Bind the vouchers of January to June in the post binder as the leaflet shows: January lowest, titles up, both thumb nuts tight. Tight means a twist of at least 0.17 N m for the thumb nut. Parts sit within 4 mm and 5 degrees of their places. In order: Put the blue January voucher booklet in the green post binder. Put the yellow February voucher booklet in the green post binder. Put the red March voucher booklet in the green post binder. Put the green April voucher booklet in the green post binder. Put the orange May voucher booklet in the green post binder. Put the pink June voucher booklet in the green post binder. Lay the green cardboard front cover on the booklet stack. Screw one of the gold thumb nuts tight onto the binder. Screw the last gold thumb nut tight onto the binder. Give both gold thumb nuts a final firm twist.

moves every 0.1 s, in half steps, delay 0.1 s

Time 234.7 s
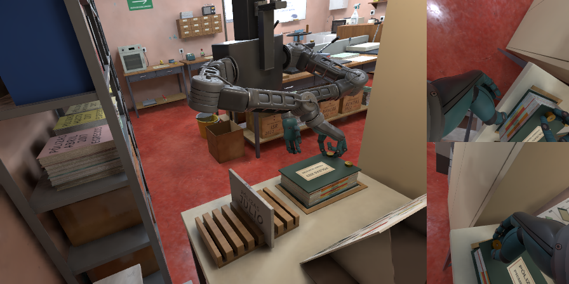C526 R594618440500600500587500450019t513532623i526569626m506563623r490540564e488544427 L577624470497525403499403475041t515481624i521426625m504425625r487425621e660580531

R498506500500590500500t505529488i496479493m499487495r500500497
R498504496500608500500t508527489i495479493r500500497e582518500
R496504494498610502500t512527489m500485494
R494504492498604504500t515526489i493483494m501483493r500500497
R488504496500594504500t509522490m501482494e584526516
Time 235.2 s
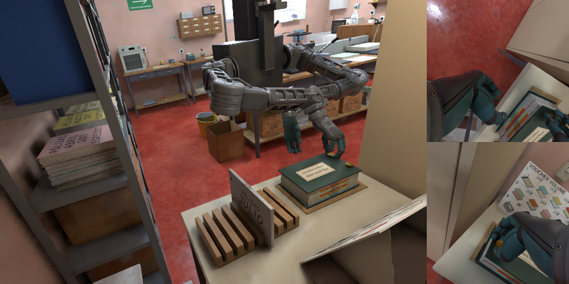C526 R597618440502600500525500403007t518543620i527561625m505568624r490540560e508549428 L578624470497525403498403475041t515481624i521426625m504425625r487425621e660580531

R480504496500588504500t500518492i494485495m500480494r500501497e572520518
R484504500500580504500e566502518
R486504504500554504500t495513494r500501498e542494512
Rt496515493i497487495m499484493r500501498e520492506
hold
